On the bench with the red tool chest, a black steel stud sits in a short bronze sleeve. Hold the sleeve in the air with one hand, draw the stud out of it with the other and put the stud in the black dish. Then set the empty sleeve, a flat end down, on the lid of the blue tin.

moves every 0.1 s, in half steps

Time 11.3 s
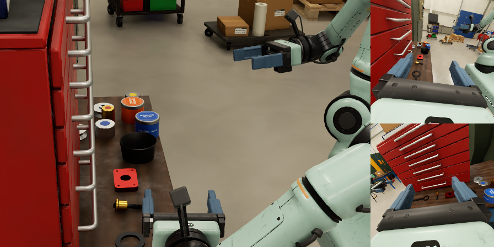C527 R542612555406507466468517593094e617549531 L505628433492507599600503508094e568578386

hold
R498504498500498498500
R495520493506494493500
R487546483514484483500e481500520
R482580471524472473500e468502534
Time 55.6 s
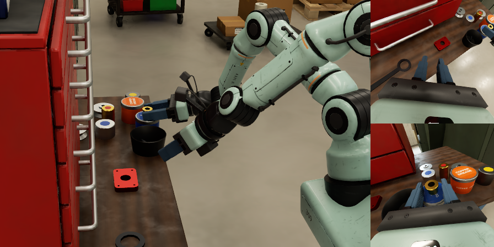C527 R480678610403525504504500600045e558598578 L499652507440571538554500584026e582560460

R504486499 L500498414500480500500
R508472500 L500496404500476500500
R513460497500502500500 L500496398500476500500
R515450489499506494500 L501496402500476500500
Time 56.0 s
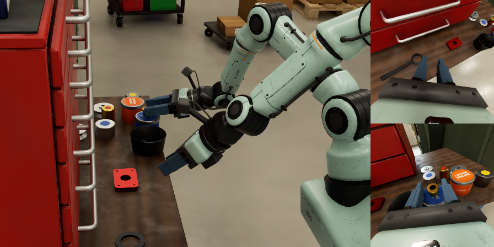C527 R481673610403525505505500600045e560595577 L499651491436570530542500591026e587557459

R512448474497510487500 L502496408500478500500
R502462455493518476500 L501498422500482500500
R494482443491524467500 L501498437500484500500
R490498434488528463500 L500500455
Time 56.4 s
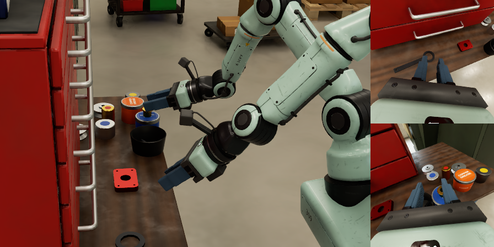C527 R481667603409538514516502599045e561581569 L499651478433570523532500595026e589555457

R491506430488528461500 L500498471500492500500
R491508428488528461500 L499500484
R493506431488528463500
R494506441491522467500 L500500498
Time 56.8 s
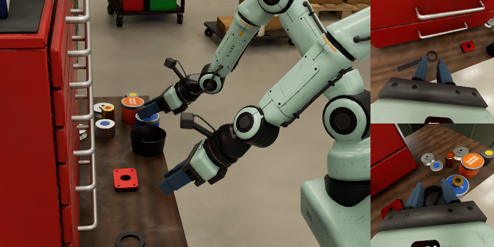C527 R480668591423559525533504594045e561571559 L499650475432570522530500595026e590555457

R496508452491516476500e484478450
R498510463494514480500e473484443 Le501500504
R497508467494512482500e465488433
R495508468496512483500e459490426
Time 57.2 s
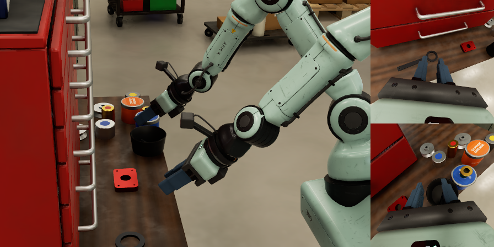C527 R480670585433569528541503591045e557568549 L499650475432570521530500595026e590555457

R492518459494514480500e449498413
R488530450494518478500e441508403
R485548456496516479500e435526414
R481562473497512485500e434544438
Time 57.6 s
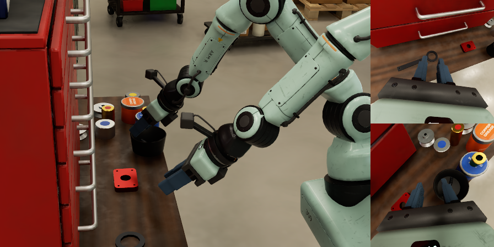C527 R478676577444577531549501587045e548569535 L499650475432570521530500595026e590555457

R483570492e438552464
R485566501499504496500e447552480
R489550504e462542488
R491534502500500500500e475530491
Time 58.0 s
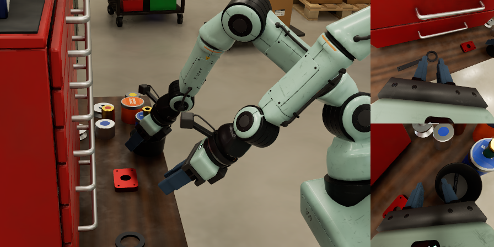C527 R475686577448579532552500586045e538578530 L499650475432570521530500595026e590555457

R495518503
hold
hold
R500502500
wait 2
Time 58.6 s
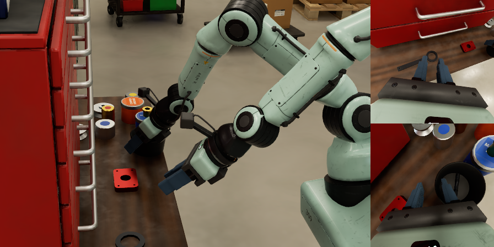C527 R475688577447579532551500586045e537580529 L499650475432570521530500595026e590555457

R499500496
R495500493
R492500488
R491500484e493504476
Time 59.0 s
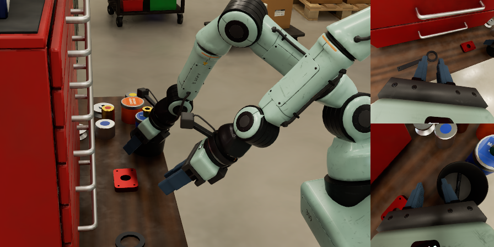C527 R474688576447579532551500586045e536580528 L499650475432570521530500595026e590555457

R488500479e490506471
R487500477e490506469
R485500476e492506472
R487500477e493506474
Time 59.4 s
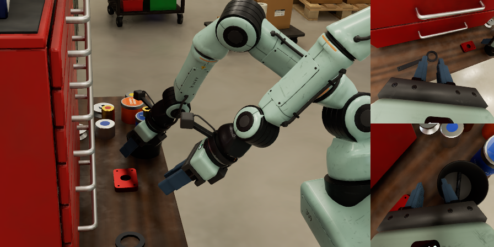C527 R472688572447579532551500586045e535581524 L499650475432570521530500595026e590555457

R488500479e495504476
R490500481e494504478
R491500486e496504483
R494498490e497504485
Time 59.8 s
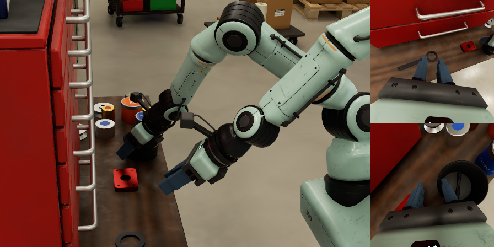C527 R470688569447579532551500586045e534582520 L499650475432570521530500595026e590555457

R497494497e502498492
R498484500e507490495
R500468502e516478501
R503452505
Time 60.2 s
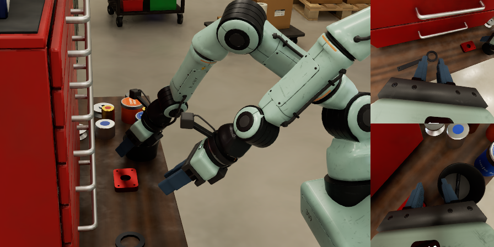C527 R470684569447579532551500586045e535580519 L499650475432570521530500595026e590555457

R512434511502500502500
R523424517
R537420527505498507500
R550426533506496510500
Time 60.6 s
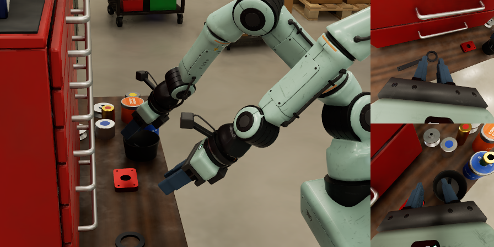C527 R474672572445577533551500586045e543571521 L499650475432570521530500595026e590555457

R555432537506496510500
R554440536506496510500
R545448530504498509500
R536460524505498507500
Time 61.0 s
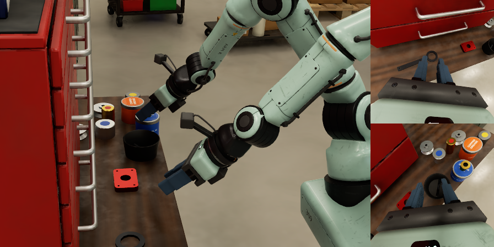C527 R483661578440572534549500587045e552563523 L499650475432570521530500595026e590555457

R525470518503498505500
R516482512
R509490506502500502500
hold
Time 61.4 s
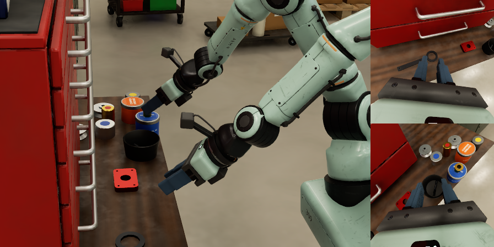C527 R486658580438571534548500588045e556560524 L499650475432570521530500595026e590555457

hold
hold
hold
hold
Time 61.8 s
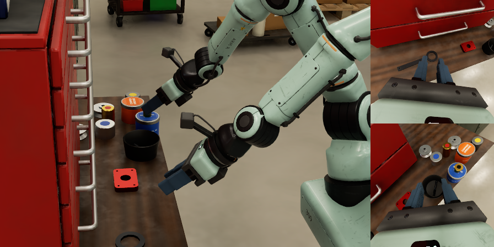C527 R486658580438570535548500588045e556561523 L499650475432570521530500595026e590555457

hold
hold
hold
hold
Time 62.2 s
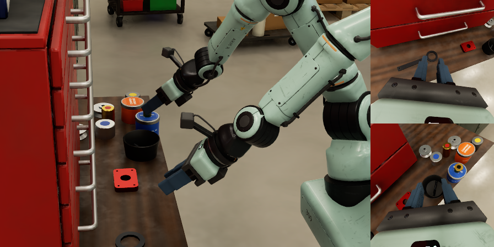C527 R486658580438570535548500588045e556561523 L499650475432570521530500595026e590555457

done
